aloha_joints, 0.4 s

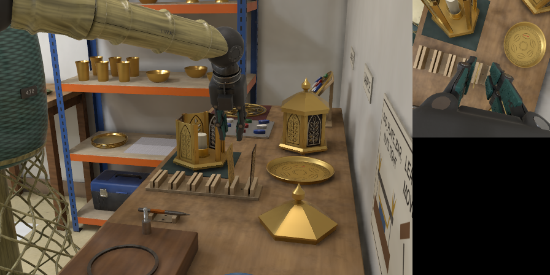R joints 109 25 66 92 -57 -58 -44, 777 64 169, -6 38 -92, 99 15 0, 30. Torso joints 627. Base. Camera 1130 -951 502, -37 88 -31, 93 38 -2
[1.903, 0.440, 1.156, 1.606, -0.988, -1.007, -0.775, 0.27, 0.627, 0.000, 0.000, 0.000]

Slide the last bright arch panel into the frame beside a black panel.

[1.892, 0.445, 1.147, 1.601, -0.991, -0.996, -0.786, 0.27, 0.627, 0.000, 0.000, 0.000]
